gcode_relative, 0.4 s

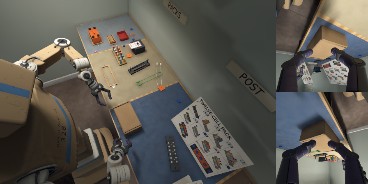R 336 -155 986, 34 50 -80, -83 56 0, 26, tips 0 -22 146, 0 21 147. L 339 138 991, 31 -51 -80, 86 51 0, 42, tips 0 29 146, 0 -29 147. Base. Camera 319 -335 1869, 24 44 -86, 90 -44 3

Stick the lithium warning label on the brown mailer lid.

T1 G91 G1 X0.4 Y-0.3 Z-0.2 A0.0 B0.0 C0.0 S25.9
T2 G91 G1 X-1.9 Y9.1 Z0.5 A-0.2 B-0.3 C2.1 S41.7
